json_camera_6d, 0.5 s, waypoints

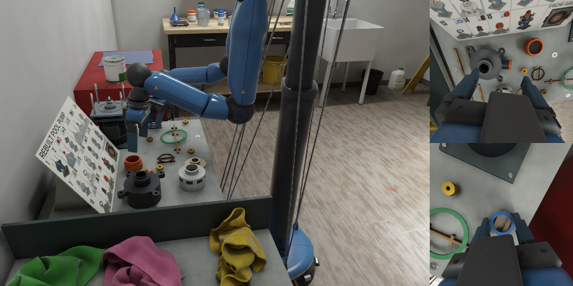R -293 -95 1546, -26 93 26, -70 -37 61, 53. L -252 -8 1062, -13 86 50, 13 -48 87, 94. Base. Camera 724, 1 -86 -50
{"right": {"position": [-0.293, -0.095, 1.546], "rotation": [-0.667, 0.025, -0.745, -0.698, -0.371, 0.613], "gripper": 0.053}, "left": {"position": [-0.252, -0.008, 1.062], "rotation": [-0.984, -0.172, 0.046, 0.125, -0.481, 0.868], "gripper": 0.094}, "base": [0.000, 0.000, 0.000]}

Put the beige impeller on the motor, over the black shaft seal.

{"right": {"position": [-0.292, -0.094, 1.547], "rotation": [-0.668, 0.026, -0.744, -0.698, -0.368, 0.614], "gripper": 0.063}, "left": {"position": [-0.252, -0.008, 1.062], "rotation": [-0.984, -0.172, 0.046, 0.125, -0.481, 0.868], "gripper": 0.056}, "base": [0.000, 0.000, 0.000]}
